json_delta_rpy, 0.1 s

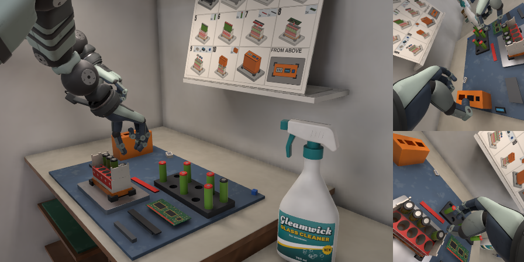R 488 15 127, 3 1 -100, 100 4 3, 23, tips 12 21 105, 20 57 106, 5 57 105, -8 34 51. L 543 263 186, 1 0 -100, -70 71 0, 31, tips 12 -9 91, 13 -70 92, 5 -37 62, -8 -34 55. Base. Camera 192 -672 378, 55 79 -28, 81 -58 -2

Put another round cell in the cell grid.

{"right": {"position": {"x": 12.6, "y": -16.2, "z": -2.0}, "grip": 0.30}}
